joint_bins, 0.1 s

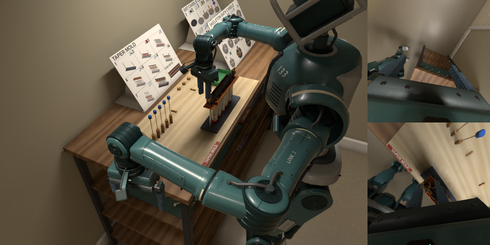R joints 86 35 -79 115 -88 100 29, 384 -102 1068, 0 0 -100, 78 -63 0, 31. L joints 105 72 -95 89 -85 100 -77, 451 449 1109, 0 0 -100, 100 -8 0, 110. Torso joints 461. Base. Camera 202 854 1742, 21 -73 -65, -97 -23 -5

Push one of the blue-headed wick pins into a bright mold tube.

131 117 125 109 126 126 119 64 128 128 128 128 128 129 128 255 127 128 128 128
